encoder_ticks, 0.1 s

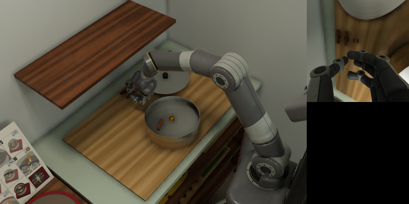R joints 0 26 -13 94 2 46 151, 714 -108 91, 36 -2 -93, -93 6 -36, 15, tips 0 -41 176, 30 -17 152, 0 -2 169, -30 -17 151. Torso joints 615. Base. Camera 5 872 1321, 37 -58 -73, -86 -50 -4
2053,2346,1898,3121,2067,2576,3766,15,0,-41,176,30,-17,152,0,-2,169,-30,-17,151,615,0,0,2048

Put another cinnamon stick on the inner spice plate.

2063,2431,1887,3046,2086,2573,3789,15,0,-41,176,30,-16,152,0,-2,169,-30,-17,151,615,0,0,2048
